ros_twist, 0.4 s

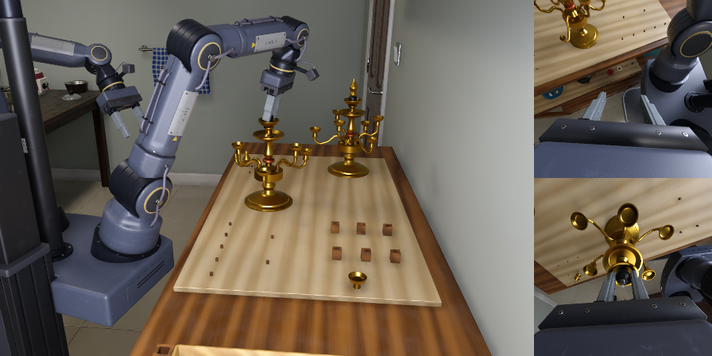R 407 -388 269, 2 26 -97, -100 6 0, 27. L 290 -36 222, -13 -56 -82, -97 24 0, 60. Base. Camera -794 -830 581, 87 33 -36, 35 -94 0

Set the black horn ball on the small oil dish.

right_twist: {linear: {x: 0.000, y: 0.000, z: 0.000}, angular: {x: 0.00, y: 0.00, z: 0.00}}
right_gripper: {position: 0.042}
left_twist: {linear: {x: 0.000, y: 0.000, z: 0.000}, angular: {x: 0.00, y: 0.00, z: 0.00}}
left_gripper: {position: 0.060}
cmd_vel: {linear: {x: 0.000, y: 0.000}, angular: {z: 0.000}}
